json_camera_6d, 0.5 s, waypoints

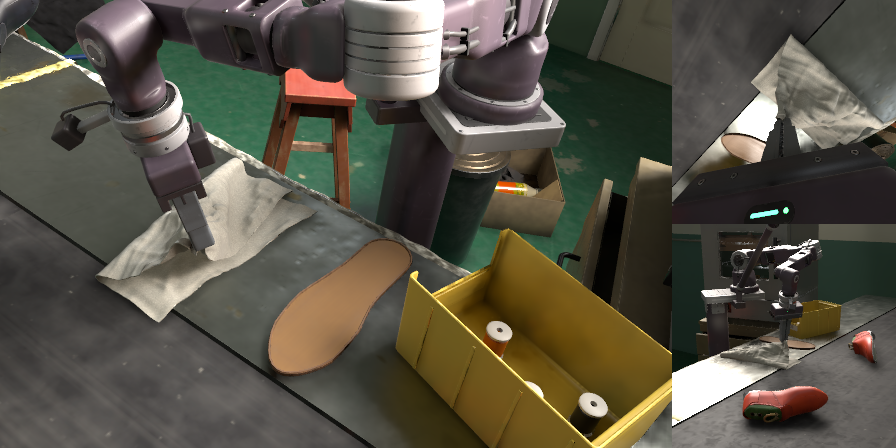R -156 12 769, 14 68 71, -38 -63 68, 2. Camera 1380, 11 -76 -64
{"arm": {"position": [-0.156, 0.012, 0.769], "rotation": [-0.915, 0.366, -0.168, -0.377, -0.630, 0.679], "gripper": 0.002}}

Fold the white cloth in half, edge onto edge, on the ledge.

{"arm": {"position": [-0.151, 0.017, 0.766], "rotation": [-0.917, 0.367, -0.158, -0.369, -0.628, 0.685], "gripper": 0.004}}
